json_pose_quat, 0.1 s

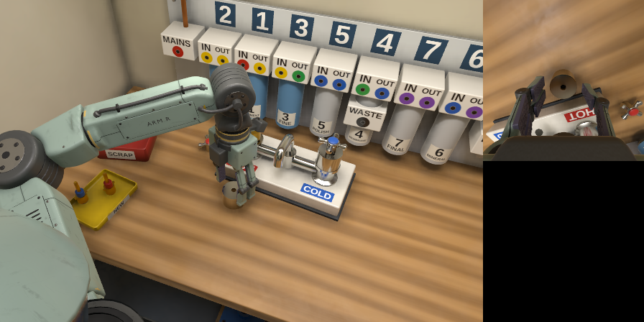R 657 0 55, 0 0 -100, 45 89 0, 66. Camera 154 -194 689, 65 23 -72, 34 -94 1
{"arm": {"position": [0.657, 0.000, 0.055], "rotation": [0.001, 0.230, 0.973, 0.001], "gripper": 0.066}}

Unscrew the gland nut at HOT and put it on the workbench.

{"arm": {"position": [0.664, 0.000, 0.102], "rotation": [0.001, 0.226, 0.974, 0.001], "gripper": 0.054}}
